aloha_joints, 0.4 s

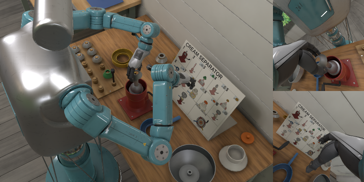R joints 45 36 -32 125 32 -103 45, 480 -207 290, 0 0 -100, 100 0 0, 96, tips 15 -12 123, 21 106 124, 4 106 125. L joints 73 12 -71 79 103 -97 -84, 390 7 241, -2 -1 -100, 87 49 -2, 53, tips 16 -11 124, 21 -79 125, 4 -79 125. Torso joints 342. Base. Camera -68 -804 1333, 30 53 -80, 86 -51 -1
[1.269, 0.209, -1.232, 1.381, 1.805, -1.690, -1.468, 0.56, 0.016, -0.011, 0.124, 0.021, -0.079, 0.125, 0.004, -0.079, 0.125, 0.780, 0.636, -0.564, 2.174, 0.562, -1.791, 0.787, 1.00, 0.015, -0.012, 0.123, 0.021, 0.106, 0.124, 0.004, 0.106, 0.125, 0.342, 0.000, 0.000, 0.000]

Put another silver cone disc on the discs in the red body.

[1.245, 0.217, -1.249, 1.374, 1.788, -1.664, -1.501, 0.40, 0.015, -0.015, 0.124, 0.022, -0.077, 0.125, 0.004, -0.078, 0.125, 0.781, 0.635, -0.564, 2.173, 0.562, -1.791, 0.787, 1.00, 0.015, -0.012, 0.123, 0.021, 0.106, 0.124, 0.004, 0.106, 0.125, 0.342, 0.000, 0.000, 0.000]
